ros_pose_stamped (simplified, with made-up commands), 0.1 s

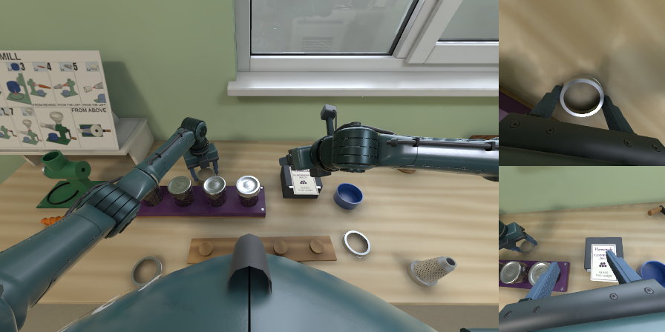R 468 -133 207, 65 15 -74, 23 -97 0, 84. L 581 167 14, 0 0 -100, 44 -90 0, 71. Base. Head 0 47. Camera 109 0 563, 68 0 -73, 0 -100 0
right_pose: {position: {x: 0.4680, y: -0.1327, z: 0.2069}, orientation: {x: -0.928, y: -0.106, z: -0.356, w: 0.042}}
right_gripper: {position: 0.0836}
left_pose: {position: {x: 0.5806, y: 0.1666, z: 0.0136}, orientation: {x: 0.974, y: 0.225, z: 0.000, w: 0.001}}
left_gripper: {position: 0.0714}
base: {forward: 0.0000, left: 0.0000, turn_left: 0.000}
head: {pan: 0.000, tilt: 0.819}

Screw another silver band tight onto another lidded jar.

right_pose: {position: {x: 0.4541, y: -0.1212, z: 0.1946}, orientation: {x: -0.920, y: -0.103, z: -0.375, w: 0.044}}
left_pose: {position: {x: 0.5806, y: 0.1666, z: 0.0221}, orientation: {x: 0.974, y: 0.227, z: 0.000, w: 0.001}}
left_gripper: {position: 0.0615}
base: {forward: 0.0001, left: 0.0000, turn_left: 0.000}
head: {pan: 0.002, tilt: 0.818}
